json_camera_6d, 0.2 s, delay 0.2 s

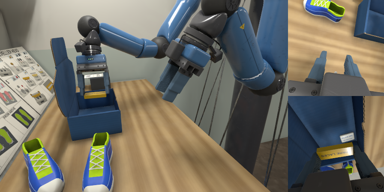R -170 -16 590, 9 100 1, 99 -9 12, 73. L 54 -12 423, -46 82 34, -26 -49 83, 41. Base. Camera 322, -3 -93 -35
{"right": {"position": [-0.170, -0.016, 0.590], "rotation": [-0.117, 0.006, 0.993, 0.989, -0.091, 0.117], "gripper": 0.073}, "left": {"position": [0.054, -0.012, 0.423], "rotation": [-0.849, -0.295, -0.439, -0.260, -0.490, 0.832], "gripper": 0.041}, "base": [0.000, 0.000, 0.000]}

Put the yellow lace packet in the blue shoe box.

{"right": {"position": [-0.166, 0.046, 0.553], "rotation": [-0.231, 0.038, 0.972, 0.965, -0.121, 0.234], "gripper": 0.063}, "left": {"position": [0.054, -0.012, 0.423], "rotation": [-0.849, -0.295, -0.439, -0.260, -0.490, 0.832], "gripper": 0.041}, "base": [0.000, 0.000, 0.000]}
